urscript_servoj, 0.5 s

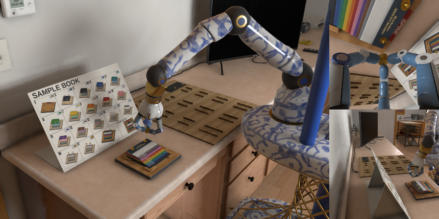R joints -45 45 12 83 -30 50 71, 448 419 843, 25 -6 -97, 97 2 25, 16, tips 0 -18 132, 13 7 133, -14 8 132. Torso joints 478. Base. Camera -312 1235 1492, 57 -69 -45, -77 -64 1
servoj([-0.7875, 0.7855, 0.2147, 1.4484, -0.5160, 0.8751, 1.2432])
rq_move(226)
set_thumb([0.000, -0.018, 0.132])
set_index([0.013, 0.007, 0.133])
set_middle([-0.014, 0.008, 0.132])
set_torso([0.478])
set_base([0.000, 0.000, 0.0000])

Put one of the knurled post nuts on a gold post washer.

servoj([-0.8225, 0.8408, 0.2149, 1.3893, -0.5284, 0.8800, 1.2737])
rq_move(252)
set_thumb([0.000, -0.014, 0.130])
set_index([0.010, 0.004, 0.130])
set_middle([-0.011, 0.003, 0.129])
set_base([0.000, 0.000, 0.0001])
